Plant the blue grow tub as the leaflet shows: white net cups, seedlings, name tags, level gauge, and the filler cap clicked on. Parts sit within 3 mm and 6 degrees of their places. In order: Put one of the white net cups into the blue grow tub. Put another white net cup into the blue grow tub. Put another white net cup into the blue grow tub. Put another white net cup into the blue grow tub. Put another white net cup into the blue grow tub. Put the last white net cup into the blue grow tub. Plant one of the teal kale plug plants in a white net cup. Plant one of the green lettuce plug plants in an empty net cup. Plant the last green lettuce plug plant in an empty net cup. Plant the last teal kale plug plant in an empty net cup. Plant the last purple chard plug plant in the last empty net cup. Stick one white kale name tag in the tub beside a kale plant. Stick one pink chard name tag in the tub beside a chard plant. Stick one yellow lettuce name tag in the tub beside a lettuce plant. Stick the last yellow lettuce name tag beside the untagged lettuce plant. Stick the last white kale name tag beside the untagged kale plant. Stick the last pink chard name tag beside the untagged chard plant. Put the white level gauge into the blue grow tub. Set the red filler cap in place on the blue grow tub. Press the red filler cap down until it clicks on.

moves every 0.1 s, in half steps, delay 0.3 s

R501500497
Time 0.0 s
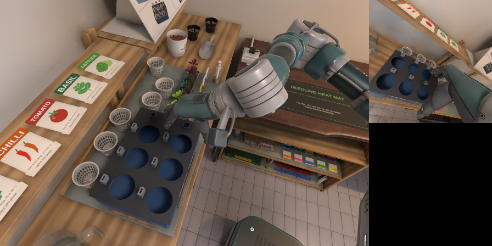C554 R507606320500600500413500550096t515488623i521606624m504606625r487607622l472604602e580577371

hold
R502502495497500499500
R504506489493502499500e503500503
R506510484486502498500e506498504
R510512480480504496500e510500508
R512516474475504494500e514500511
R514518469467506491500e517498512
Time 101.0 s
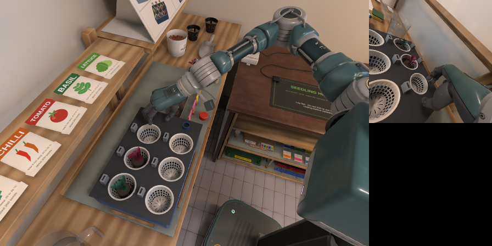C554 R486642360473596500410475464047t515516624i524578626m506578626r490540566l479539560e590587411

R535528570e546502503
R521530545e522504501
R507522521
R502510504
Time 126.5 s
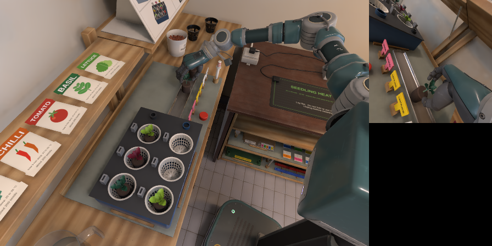C554 R510660428473596500410475464048t515516624i524578625m506578625r490540566l479539560e616591413

hold
hold
R500496496
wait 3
Rt500506500i500494500m500494500
Rt500511500i500488500m500489500
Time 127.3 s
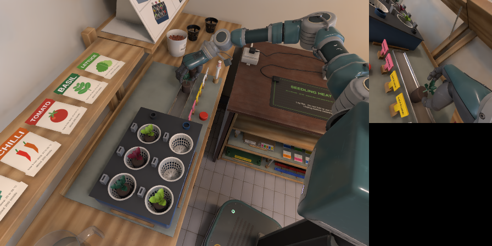C554 R510660428473596500410475464048t515516624i524578626m506578625r490540566l479539560e616591413

Rt500512500i500488500m500488500
Rt500503500i500498500m500498500l500500499
Rt500504499i499498499m500498499r500500498l500500498
Rt500502500i500498500m500498500r499500500l500499500
Rt500501500i500497500m500497500l501500500
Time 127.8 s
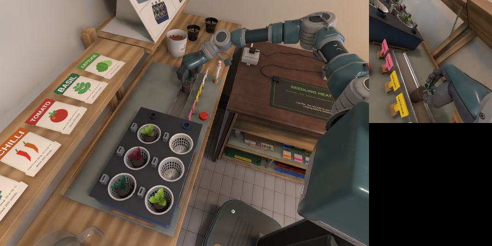C554 R510660428473596500410475464026t515526624i524567626m506567625r490540566l479539560e616591413

Rt500501500i500498500m500498500r500500499l500500499
Rt500499500r500500501l500500501
Rt500503499i500498499m500498499r500500499l500500499
R503488497t500501500i500501500m500499500r500500501l500500501
R502468495t500502500i500499500m500499500l501500500
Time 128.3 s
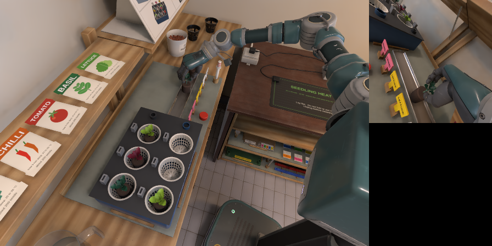C554 R510660428473596500410475464023t515528624i524565625m506565625r490540565l479539559e616591413

R499450478t500502500m500499500r500501498l501501499
R493440452i500498500r500500497l501500497
R491442425t500502500i500498500m500498500r500500497
R489450406r500501497l500500498
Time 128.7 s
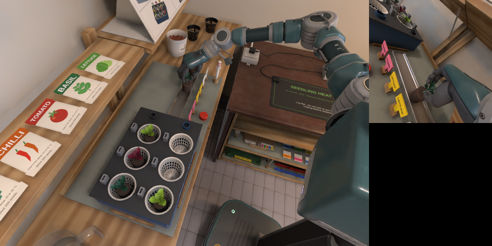C554 R510658428473596500410475463021t515529624i524565625m506565625r490540566l478539559e616590413

R487458396e501462497
R486462394r500501500e493456499
R488462393r500500501l500500501e490458498
R489464391499500498500r500499502e487476500
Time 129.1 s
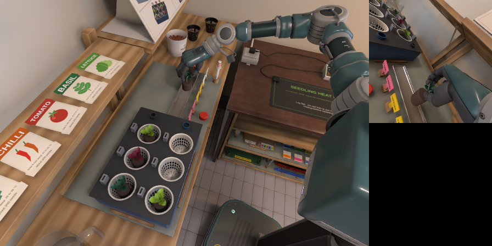C554 R508646414473596501410475463018t515530624i524563625m506563625r490540562l479539556e620585412

R487464391t499500500e476482500
R487466391r500500502l501500501e464474499
R487468391
R489470391r500500501l500500501
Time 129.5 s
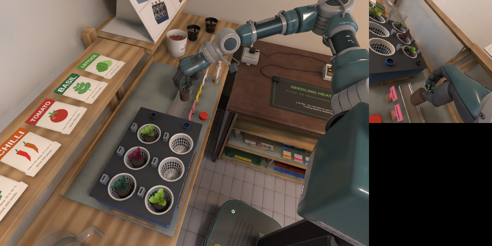C554 R505639392473596501410475463018t515530624i524562625m506563625r490541562l478539557e618577412

R491476390t501500500l500500501
R492482387
R492490387r500500501
R489496386e414496487
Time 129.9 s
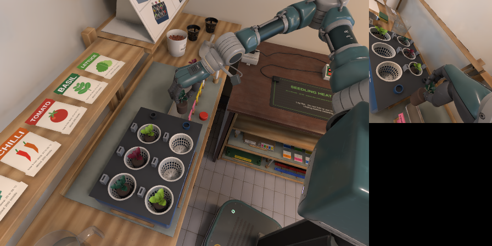C554 R503632370474596501410476463018t515530624i524562625m506563625r490541564l479539558e610571412

R487500387
R486504390
R488508398
R488512408
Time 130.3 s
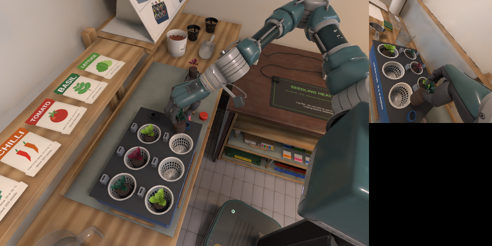C554 R501630347474596500410476463018t516530624i524562625m506563625r490541565l479539558e594571411

R490516425e426516468
R492518444e444516473
R497514464499500503500e465514481
R501508482e484510490
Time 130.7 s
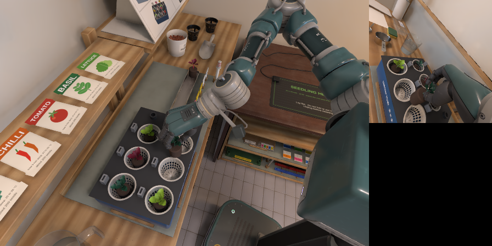C554 R498631325474597500410476463018t516530624i524562625m506563625r490541565l479539558e573573405

R501504493e496506495
R501502497e503504501
Re502502499
R501498497502500499500t499500500
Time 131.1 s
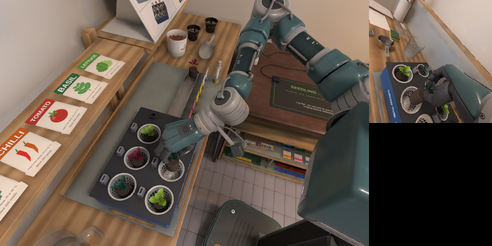C554 R496634317473596499410475464018t516530624i524562625m506563625r490541565l479539558e565575401

hold
R501500497
hold
hold
